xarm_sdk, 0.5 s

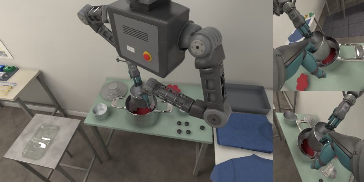R -29 41 280, -6 -12 -99, 45 88 -13, 79, tips 15 0 124, 21 94 125, 4 93 125, -13 94 122. L 69 249 279, 4 10 -99, 36 93 11, 78, tips 15 0 125, 21 -93 125, 4 -93 125, -12 -94 122. Base. Camera -562 -513 1171, 45 54 -71, 68 -72 -11
right.set_servo_cartesian([-29.0, 40.9, 280.4, -172.5, 0.1, 153.2])
right.set_gripper_position(698)
right.move_thumb(15.0, -0.3, 124.3)
right.move_index(20.9, 94.0, 125.3)
right.move_middle(4.0, 93.2, 125.4)
right.move_ring(-12.7, 94.0, 121.7)
left.set_servo_cartesian([69.2, 249.1, 278.5, 173.7, -0.3, 158.6])
left.set_gripper_position(688)
left.move_thumb(15.0, 0.0, 124.5)
left.move_index(21.0, -92.6, 125.1)
left.move_middle(4.1, -92.7, 125.2)
left.move_ring(-12.3, -94.3, 121.6)
base.move(0.0, 0.0, 0.0)

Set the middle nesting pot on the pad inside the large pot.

right.set_servo_cartesian([-43.2, 42.1, 256.8, -172.0, 0.2, 152.2])
right.set_gripper_position(564)
right.move_thumb(15.0, -0.2, 124.3)
right.move_index(21.8, 83.7, 126.1)
right.move_middle(4.0, 89.2, 124.3)
right.move_ring(-13.3, 83.7, 121.8)
left.set_servo_cartesian([63.1, 258.1, 255.6, 173.2, -0.2, 158.2])
left.set_gripper_position(552)
left.move_thumb(15.1, 0.0, 124.6)
left.move_index(21.0, -83.0, 126.3)
left.move_middle(4.1, -90.5, 125.3)
left.move_ring(-13.3, -83.5, 121.6)
base.move(-0.1, 0.0, 0.0)
